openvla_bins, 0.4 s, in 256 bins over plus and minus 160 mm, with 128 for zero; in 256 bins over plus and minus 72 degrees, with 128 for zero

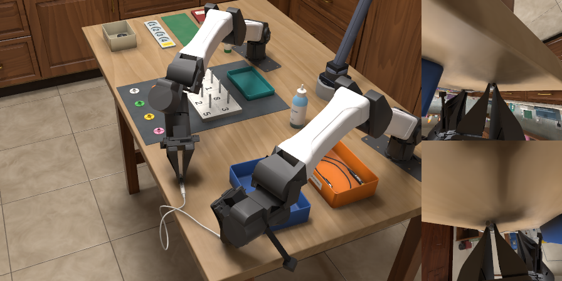R -70 91 1157, 10 99 -13, 99 -8 13, 9. L 33 204 1018, -57 25 78, -63 48 -61, 8. Camera 809, 1 -78 -63

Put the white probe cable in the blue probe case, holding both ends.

128 128 128 128 128 128 0 128 128 128 128 128 128 0
